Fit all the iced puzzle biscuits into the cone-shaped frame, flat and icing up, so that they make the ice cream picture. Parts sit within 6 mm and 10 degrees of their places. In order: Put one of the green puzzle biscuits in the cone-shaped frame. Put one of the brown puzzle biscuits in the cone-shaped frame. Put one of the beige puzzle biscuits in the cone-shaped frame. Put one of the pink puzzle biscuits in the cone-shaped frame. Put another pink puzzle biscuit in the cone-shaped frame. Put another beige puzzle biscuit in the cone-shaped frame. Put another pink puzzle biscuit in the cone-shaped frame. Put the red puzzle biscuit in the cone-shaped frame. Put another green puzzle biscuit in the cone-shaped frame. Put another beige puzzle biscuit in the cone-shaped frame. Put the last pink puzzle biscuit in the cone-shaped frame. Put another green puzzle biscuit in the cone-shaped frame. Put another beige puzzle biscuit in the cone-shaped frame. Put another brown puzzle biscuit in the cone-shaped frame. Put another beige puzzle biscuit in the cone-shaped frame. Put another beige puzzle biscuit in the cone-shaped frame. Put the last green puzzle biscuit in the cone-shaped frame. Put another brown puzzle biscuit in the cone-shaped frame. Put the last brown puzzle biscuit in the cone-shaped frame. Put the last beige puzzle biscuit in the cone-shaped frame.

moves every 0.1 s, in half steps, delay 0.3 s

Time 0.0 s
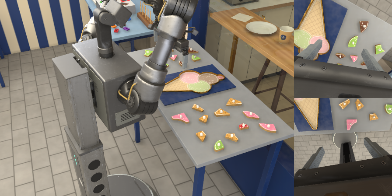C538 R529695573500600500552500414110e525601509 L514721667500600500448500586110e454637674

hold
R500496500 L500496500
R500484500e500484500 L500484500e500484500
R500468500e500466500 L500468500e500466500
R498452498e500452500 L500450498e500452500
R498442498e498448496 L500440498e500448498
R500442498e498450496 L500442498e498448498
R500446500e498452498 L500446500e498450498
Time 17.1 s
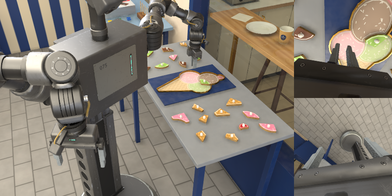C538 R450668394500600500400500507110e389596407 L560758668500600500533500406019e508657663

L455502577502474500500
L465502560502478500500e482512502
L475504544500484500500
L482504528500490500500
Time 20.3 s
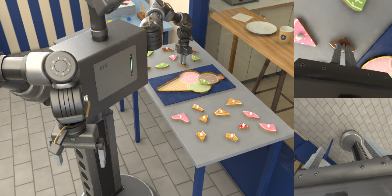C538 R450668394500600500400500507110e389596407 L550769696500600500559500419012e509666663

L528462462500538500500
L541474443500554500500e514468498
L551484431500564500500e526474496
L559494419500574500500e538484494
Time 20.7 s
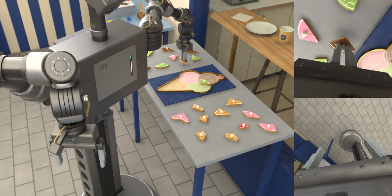C538 R450668394500600500400500507110e389596407 L552761692500600500550500413012e508658663

L561498415500578500500
L561500415500578500500
L559502419500576500500
L553506429500572500500
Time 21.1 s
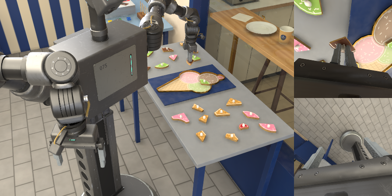C538 R450668394500600500400500507110e389596407 L562758679500600500508500400012e515653662

L543510439500564500500e546498487
L533512454498548500500e536504490
L524512468498534500500e528508492
L514510482500520500500
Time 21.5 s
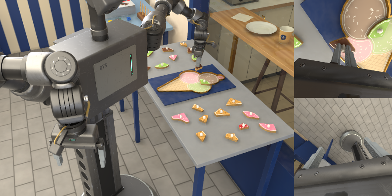C538 R450668394500600500400500507110e389596407 L573759664500600501459501409012e526651660

L508506490500510500500
hold
L500500498
hold
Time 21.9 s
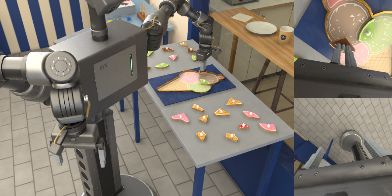C538 R450668394500600500400500507110e389596406 L577761658500600500440500420012e530652658

hold
L498504500
L496510500
L496518500
L498522502
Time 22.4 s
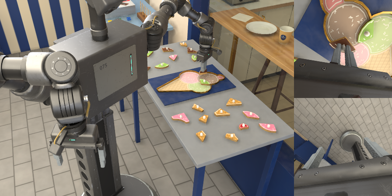C538 R450668394500600500400500507110e389596406 L578761658500600500440500420012e530652658

L498526502
L500526500
L500522500
L500514500
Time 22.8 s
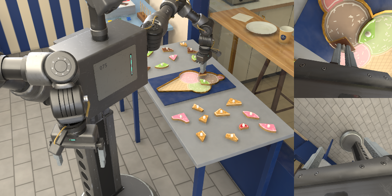C538 R450668394500600500400500507110e389596407 L577765658500600500440500420012e531654658

L498506500
hold
hold
hold
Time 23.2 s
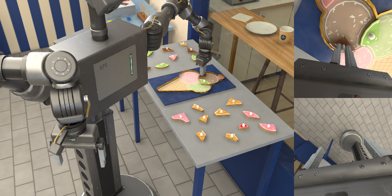C538 R450668394500600500400500507110e389596407 L577769658500600500440500420012e533656657

L500500500500500500507
hold
hold
hold
L500498500
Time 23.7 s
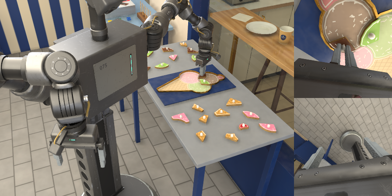C538 R450668394500600500400500507110e389596406 L577769658500600500440500420019e533656657

L500488500
L500476500
L502466494500494500500e486490504
L506460484500488500500
L516462468500476500500
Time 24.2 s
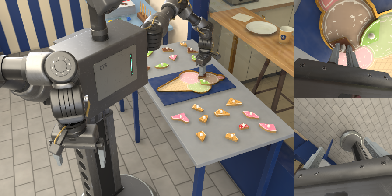C538 R450668394500600500400500507110e389596407 L577768658500600500440500420019e532654658

L521468452500464500500
L533480430500448500500
L541488411500436500500
L549494395500426500500e554528479
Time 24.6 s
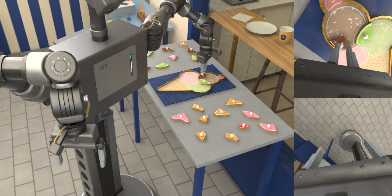C538 R450668394500600500400500507110e389596407 L579760654500600500449500414019e531653658

L551498389500420500500e564530471
L555500387500420500500e574530463
L553500385500418500500e583524457
L553500385500418500500e583518447
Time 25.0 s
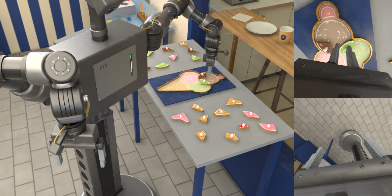C538 R450668394500600500400500507110e389596406 L587758636500600500490500401019e540657654

L551500385500418500500e585514441
L551500389500418500500
L549500395500420500500
L543500407498426500500
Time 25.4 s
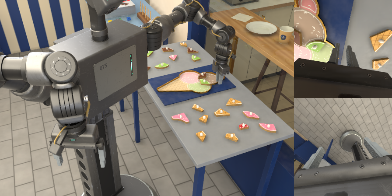C538 R450668394500600500400500507110e389596407 L597758614500600500543500410019e556661645

L535502422498434500500
L525504444500450500500
L519504460500464500500
L512504476500478500500
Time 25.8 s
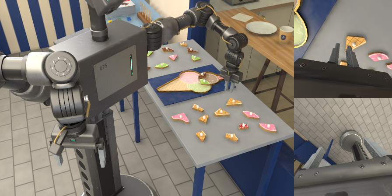C538 R450668394500600500400500507110e389596407 L606758595500600500581500442019e569662632

L506502486
L502500494500496500500
hold
hold
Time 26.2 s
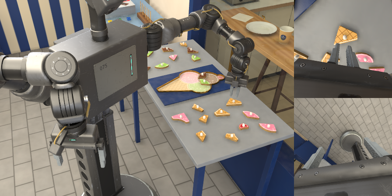C538 R450668394500600500400500507110e389596407 L609759587500600500592500462019e573663627

L502508506
L504520512
L506532516
L506538518
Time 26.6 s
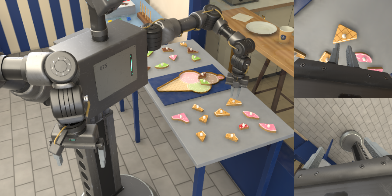C538 R450668394500600500400500507110e389596407 L610759587500600500593500463019e574663627

L504540516
L502538510
L502528504
L502518502
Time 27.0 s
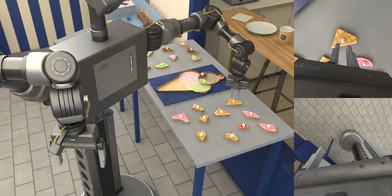C538 R450668394500600500400500507110e389596407 L611765590500600500593501463019e574664626

hold
hold
hold
L498500500500500498492
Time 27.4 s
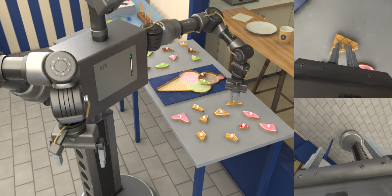C538 R450668394500600500400500507110e389596407 L611770591500600500593501462019e575666625

hold
L500500500500500500500
hold
L500496500
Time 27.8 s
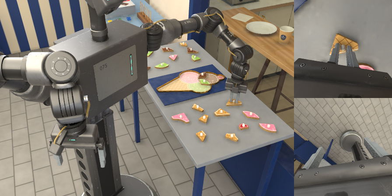C538 R450668394500600500400500507110e389596407 L611771591500600500593500462012e575665625

L498486500
L498472500
L496460504500504500500
L488452506500510500500
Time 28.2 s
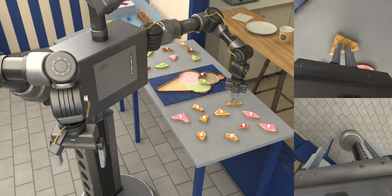C538 R450668394500600500400500507110e389596407 L611770591500600500593500462012e575665625

L474456514500522500500
L460462523500536500500
L444474533500550500500
L430484537500562500500
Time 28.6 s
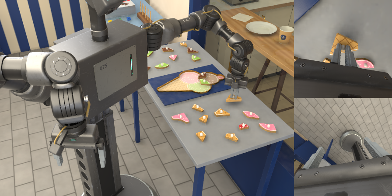C538 R450668394500600500400500507110e389596407 L609762592500600500590500456012e571663630

Re500498500 L419492545500570500500e435496559
L413496549500574500500
L409500549500576502500
L407502551500576502500
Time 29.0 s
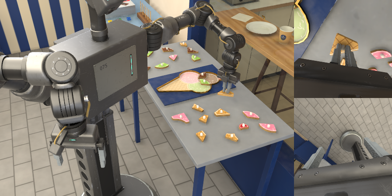C538 R450668394500600500400500507110e389596407 L597758599501600500567500426012e561661640

L409500551500576502500e421488551
L409500551500576500500e413490551
L409500549500576500500e411490545
L409500549500576500500e411486539
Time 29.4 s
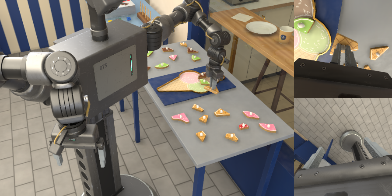C538 R450668394500600500400500507110e389596407 L579758609500600500522500403012e546659651

L411500551500576502500e406482535
L411500551500576500500e398480531
L409500551500576502500e392482527
L409500551500576500500
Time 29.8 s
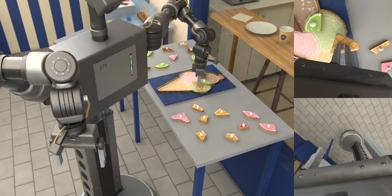C538 R450668394500600500400500507110e389596407 L562758619500600500472500404012e528657659

L413500549500576500500
L419502545500576500500
L429506539500570502500
L440510533500560502500e444478499
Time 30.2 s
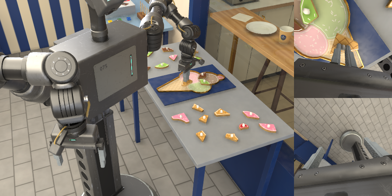C538 R450668394500600500400500507110e389596407 L544758629500600500429500430012e507653663

L454512527500548500500e470468496
L466512520500534500500e492468496
L480510512500520500500e502476498
L490506506500510500500e510486498
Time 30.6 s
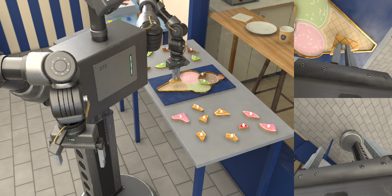C538 R450668394500600500400500507110e389596407 L532760635500600500407500464012e495649663

L496502502e508492498
L498500500500502500500e500494500
hold
hold
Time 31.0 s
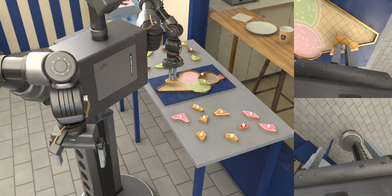C538 R450668394500600500400500507110e389596407 L529761637500600500404500474012e496646663

hold
L500506500e510500500
L500510500e516498500
L500518500e518502502
L500522500e518506502
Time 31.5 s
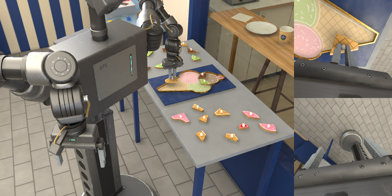C538 R450668394500600500400500507110e389596407 L529761637500600500403500474012e496645663

L502528500
L500528500
L500520500
L500514500
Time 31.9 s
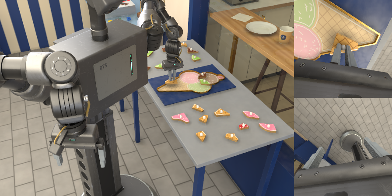C538 R450668394500600500400500507110e389596407 L529765637500600500403500474012e500647663

hold
hold
hold
L500502500500500500507
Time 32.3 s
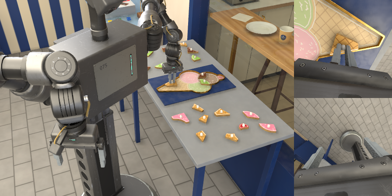C538 R450668394500600500400500507110e389596407 L529769637500600500403500474013e501650663

hold
hold
hold
L500498500
L500488500
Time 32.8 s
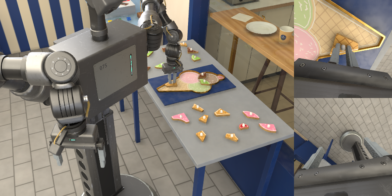C538 R450668394500600500400500507110e389596407 L529769637500600500403500474020e501650663

L500476500
L500464506500496500500
L498460516500490500500
L500462536500480500500
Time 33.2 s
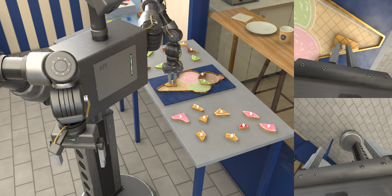C538 R450668394500600500400500507110e389596407 L529767637500600500403500474020e501648663

L501468556500468500500e492448490
L503478582500452500500e492454490
L503486598500440500500
L506494616500432498500
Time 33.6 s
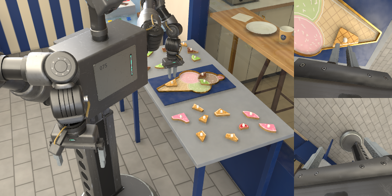C538 R450668394500600500400500507110e389596407 L529760643500600500407500462020e498639662

L504498626500428498500
L504500628500428500500
L504500628500428500500e492528506
L506500628500428500500e502538508
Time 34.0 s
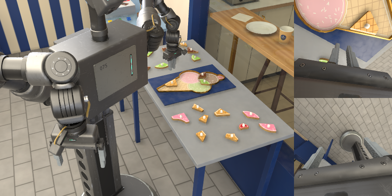C538 R450668394500600500400500507110e389596407 L530758664500600500432500427020e495636661

L504500628500428500500e512548510
L504500624502428500500e524552510
L504502618502430500500e530558508
L503504604502434500500e540560505
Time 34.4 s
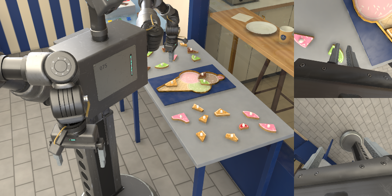C538 R450668394500600500400500507110e389596407 L531758689500600499474499403020e496643662

L503504588502442502500e546560505
L503502566502454502500
L503504548502468500500
L500502530502482500500
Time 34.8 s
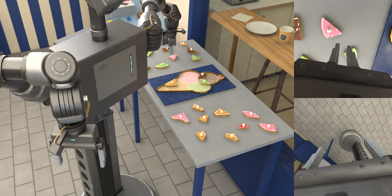C538 R450668394500600500400500507110e389596407 L531758710501600499518499402020e503654664

L500502518502492500500
hold
hold
L500500500500500500500
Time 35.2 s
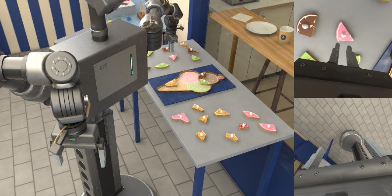C538 R450668394500600500400500507110e389596407 L532759717500600500534500406020e508660663

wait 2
L504508502
L510520502
L516532504
L518540506
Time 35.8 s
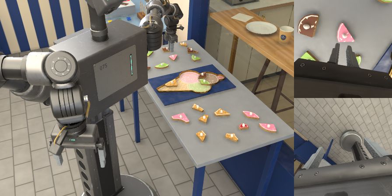C538 R450668394500600500400500507110e389596407 L532759717500600500534500406020e509661663

L516540508e542564487
L512536506e554584477
L506524498e546570479
L500514492e522536490
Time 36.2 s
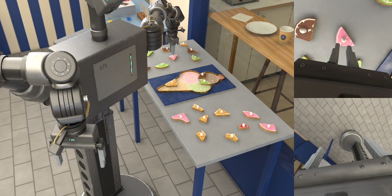C538 R450668394500600500400500507110e389596407 L534765718500600500534500406020e515670662

Le506512496
Le500502500
hold
hold
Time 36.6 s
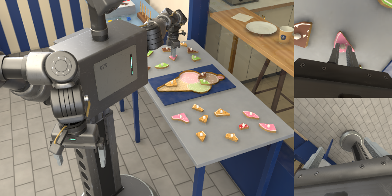C538 R451668394500600500400500507110e389596407 L536770718500600500534500406020e521679659

hold
L502500500498500500492
L500500500
hold
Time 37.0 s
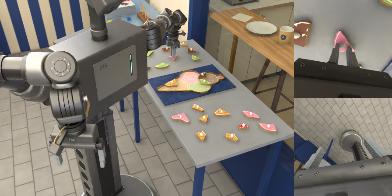C538 R450668394500600500400500507110e389596407 L535770717500600500534500406020e521679659

hold
hold
hold
L500494500
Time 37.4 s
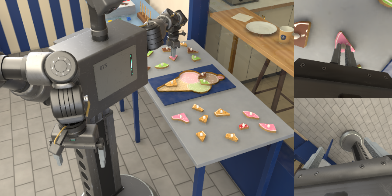C538 R450668394500600500400500507110e389596407 L536770717501600499534499406012e521679659

L500480500
L500468496500498500500
L500458488500494500500
L504456476500490500500
L507456460500482500500
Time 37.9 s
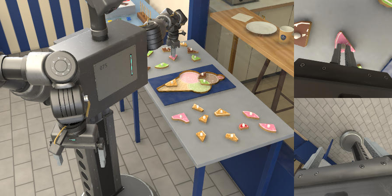C538 R450668394500600500400500507110e389596407 L536768718500600499534499406012e520677660

L513462440500474500500e402454515
L517472420500464500500e408454509
L521484400500456500500e424458505
L527494386498452498500e442472503
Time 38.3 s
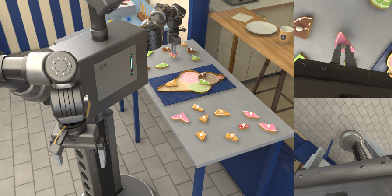C538 R450668394500600500400500507110e389596407 L536760712500600500542500409012e505669663

L526498378498450498500e460468503
Re500502500 L526502378498448500500e482464500
L524504378498448500500e500462500
Re502500498 L522504382498448500500e506482500
